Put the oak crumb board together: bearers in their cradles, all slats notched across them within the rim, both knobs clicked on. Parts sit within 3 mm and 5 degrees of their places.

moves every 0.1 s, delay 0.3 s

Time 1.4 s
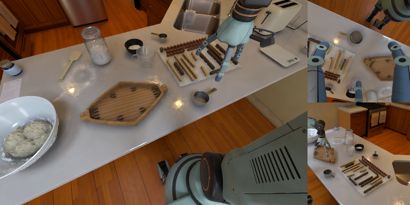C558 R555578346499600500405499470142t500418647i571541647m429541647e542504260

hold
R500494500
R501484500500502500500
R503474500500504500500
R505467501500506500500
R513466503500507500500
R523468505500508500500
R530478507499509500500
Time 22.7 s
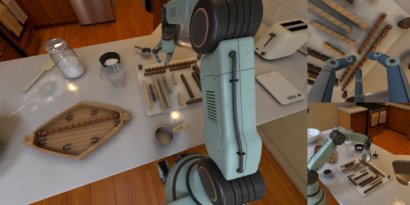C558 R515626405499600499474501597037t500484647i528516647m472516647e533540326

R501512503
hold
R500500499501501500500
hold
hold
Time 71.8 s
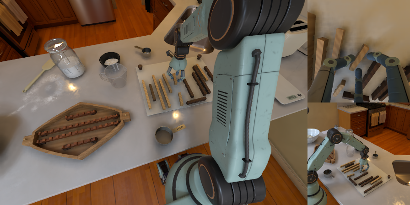C558 R528641384500600500599500511037t500481647i526515646m474515647e537527315

Rt500504501i497498501m504498501
hold
Rt500504501i497498501m504498500
Rt500506499i495497499m504498499
Rt500507498
Rt500507498i495497499m504498499
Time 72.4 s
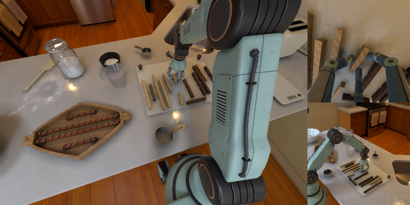C558 R528642384500600500599500511031t500484648i524514647m477513648e537527315

Rt500507498i496496499m505496499
Rt500508498m504494499
Rt500509497i497494499m503492498
Rt500510496i497492499m503492498
Rt500511494i497492498
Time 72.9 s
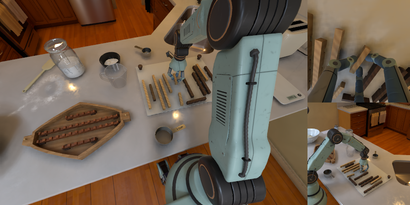C558 R528642384500600500599500511024t500487648i520513647m480514647e537527315

hold
R500498500
R500488500
R499476499
R490468494500498500500
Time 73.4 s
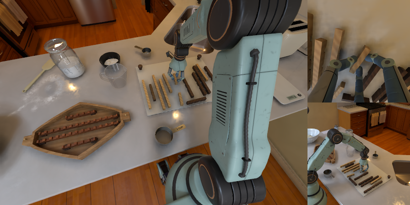C558 R528642384500600500599500511023t500488648i520513647m480513647e537527315

R479466487500495500500
R463473479500487499500
R451484472500479499500
R449492471500472499500
R452496472500468499500
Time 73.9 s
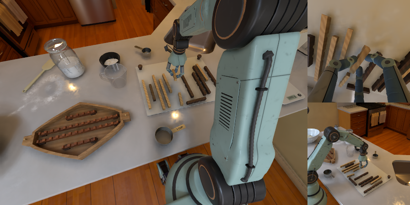C558 R522628381500600500598500517023t500488648i520513647m480513647e535520305

R454499473500467499500
R455500474500467499500
R454500474501467499500
R454500474501467500500
R455500474501467500500
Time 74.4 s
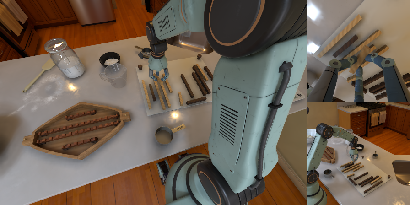C558 R493625363503600502570496571023t500488648i520513647m480513647e527517296

R455500474501467500500
R455500473501467500500
R455500474501467500500
R455500474501467501500
R455500474501467501500
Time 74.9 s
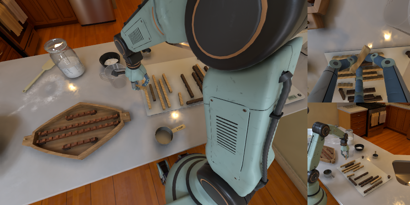C558 R471624350502600507521493598023t500488648i520513647m480513647e520516291

R455500474501467501500
R456500474501468501500
R456500474501468502500
R455499474501467502500
R455500475501467502500
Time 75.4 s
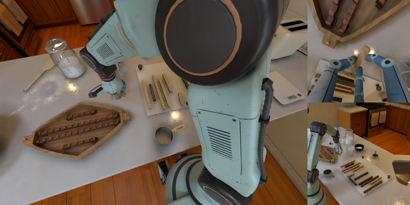C558 R446624335496600509459491591023t500488648i520513647m480513647e510518288

R455500475501467502500
R456500475501467502500
R456500474500467502500
R455500474500467502500
R454500475500468502500
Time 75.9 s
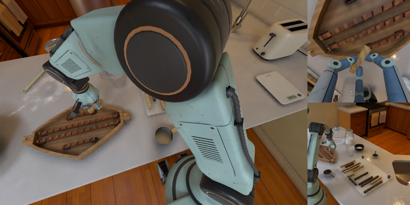C558 R422624321489599506414487549023t500488648i520513647m480513647e499524285

R453500474500469502500
R452500473500472502500
R455500474499479502500
R460500477499486502500
R469500483500493501500
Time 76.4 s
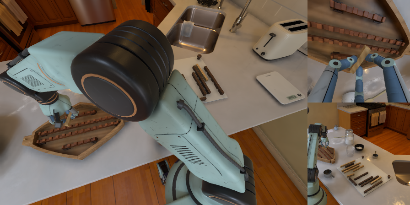C558 R394624304484599498402484487023t500488648i520513647m480513647e483535283

R479500487500497501500
R489500494
hold
R500500500
hold
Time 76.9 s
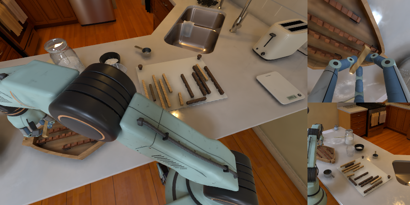C558 R380624296484599495405483473023t500488648i520513647m480513647e473546280

hold
B500505500
B500513500
B500521501
B500525501
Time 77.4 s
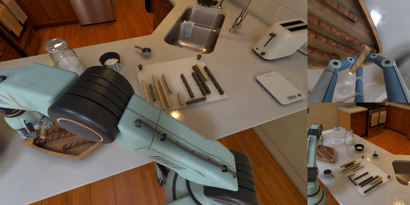C558 R379624295483598495405482473023t500488648i520513647m480513647e472546279

B501524500
B501518500
B500508500
hold
hold
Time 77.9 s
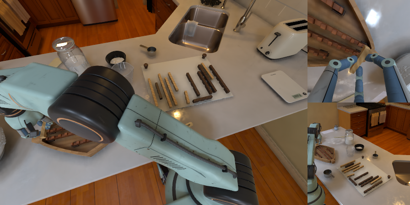C558 R379624296483598495405483473023t500488648i520513647m480513647e473546280

hold
hold
hold
hold
R501509500
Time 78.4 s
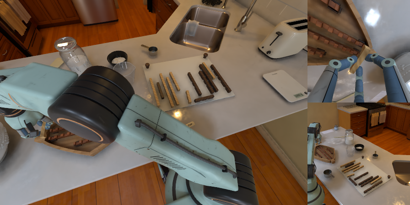C558 R379624295483598495405482473023t500488648i520513647m480513647e473546280

R500518500
R499520500
R500516500
R500509500
hold
